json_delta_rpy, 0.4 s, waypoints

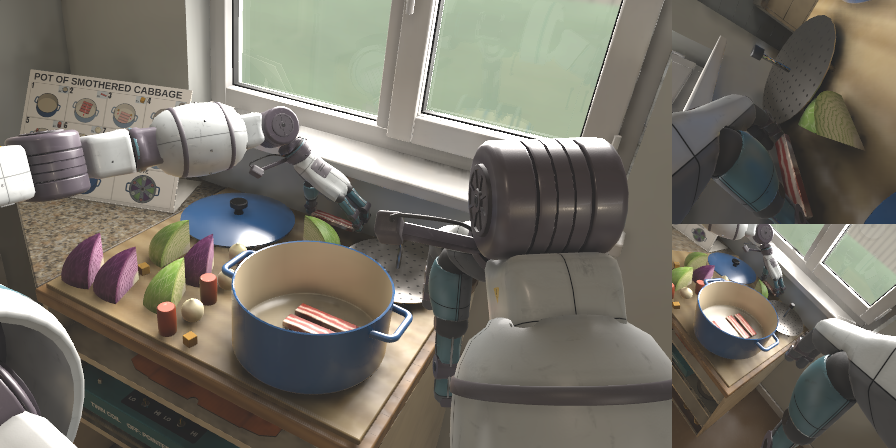R 451 -453 295, 0 0 -100, 92 39 1, 119, tips 21 -14 152, 30 130 154, 6 130 154. L 1021 -33 57, 44 -3 -90, 1 100 -3, 109, tips 21 10 153, 30 -122 154, 5 -118 155. Base. Camera -23 -551 672, 79 39 -48, 48 -87 9

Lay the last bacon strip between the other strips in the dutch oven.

{"right": {"position": {"x": -0.8, "y": 0.1, "z": 0.4}, "thumb": {"thumb_x": -0.1, "thumb_y": 0.1, "thumb_z": 0.0}, "index": {"index_x": 0.1, "index_y": -0.1, "index_z": 0.0}, "middle": {"middle_x": -0.1, "middle_y": -0.1, "middle_z": 0.0}}, "left": {"position": {"x": -57.9, "y": -23.2, "z": 84.3}, "rotation": {"roll": 0.0, "pitch": -0.2, "yaw": 0.5}, "grip": 0.79, "thumb": {"thumb_x": 0.4, "thumb_y": -9.3, "thumb_z": 1.7}, "index": {"index_x": -0.4, "index_y": 9.7, "index_z": 1.5}, "middle": {"middle_x": 0.0, "middle_y": 0.2, "middle_z": 0.0}}, "base": {"forward": -0.1, "left": 0.0, "turn_left": 0.0}}
